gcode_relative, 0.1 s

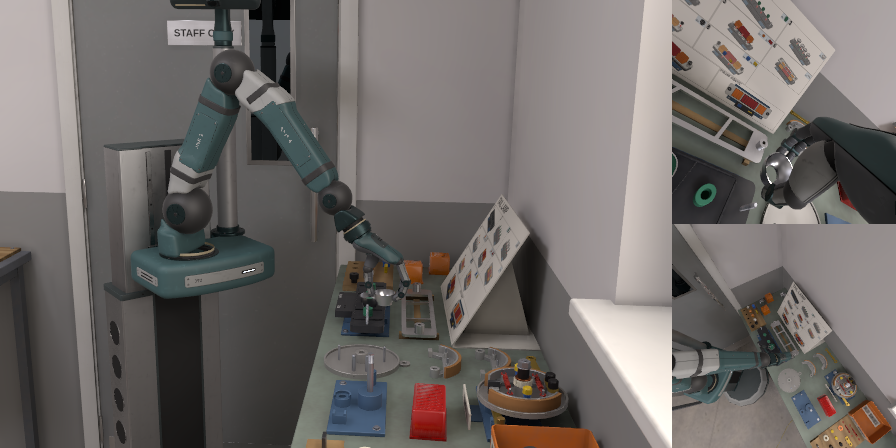R 452 275 96, 0 0 -100, 84 54 0, 42, tips 16 17 124, 23 74 125, 6 74 126. Base. Camera 1640 -780 627, -77 59 -23, 61 79 1

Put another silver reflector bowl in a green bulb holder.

G91 G1 X0.5 Y-0.2 Z0.6 A0.0 B0.0 C0.0 S27.2
M100 (base) 0.2 0.0 0.3
